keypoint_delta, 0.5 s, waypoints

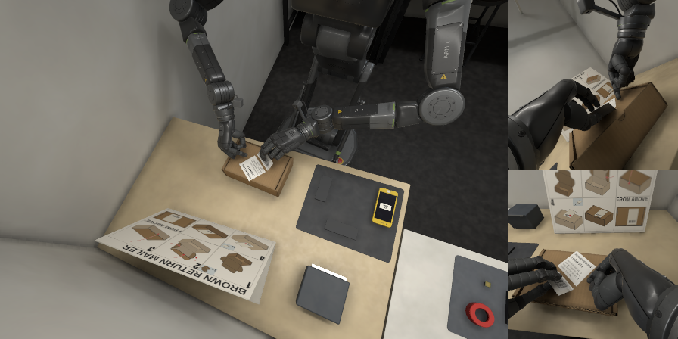R -145 760 382, 52 81 -27, -57 9 -82, 0, tips 21 44 80, 17 47 124, 6 44 74, -10 40 66, -22 38 60. L -66 744 361, -64 67 -37, 59 74 33, 9, tips 15 -35 124, 23 -59 125, 6 -58 125, -10 -41 66, -22 -39 60. Base. Camera 1637, -13 91 38, 99 14 0

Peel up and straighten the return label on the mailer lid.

R500503500500500501500500501t500500500i498507502m500500500r500500500l500500500 L499499499505503503513517508t500492500i500509500m500508500r500500500l500500500 B500500500
